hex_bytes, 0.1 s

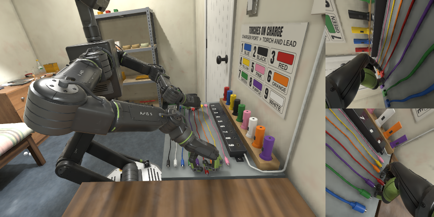R 96 445 390, 1 97 -26, 100 -2 -5, 10, tips 17 29 106, 18 64 107, 6 44 74, -10 40 66, -22 39 59. L 124 429 828, 7 71 70, -100 4 6, 11, tips 12 -29 124, 15 -65 125, 6 -44 75, -10 -40 67, -21 -39 60. Base. Camera 1241, -5 44 90, 99 11 0

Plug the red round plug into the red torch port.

800800800800800800EEE7F983380880B7C180C800800800800800800800800800800800800800800800EFB7FD7BC7FE803843800800800800800800800800800800800800800
